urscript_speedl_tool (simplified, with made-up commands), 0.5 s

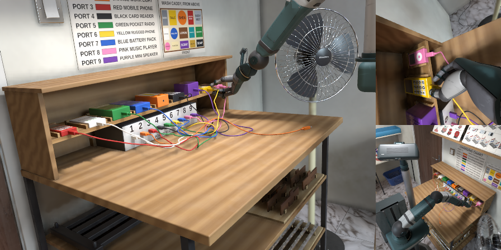R 94 210 1395, -95 13 29, 26 83 48, 20, tips 15 29 124, 24 64 126, 6 65 126. Base. Camera 1117, -2 25 97, 100 8 0

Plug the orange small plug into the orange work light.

speedl(in_tool([0.025, -0.023, -0.091, -0.03, 0.05, 0.01]), a=5)
rq_move(200)
set_thumb([0.000, 0.000, 0.000])
set_index([0.000, 0.000, 0.000])
set_middle([0.000, 0.000, 0.000])
set_base([0.000, 0.000, 0.000])
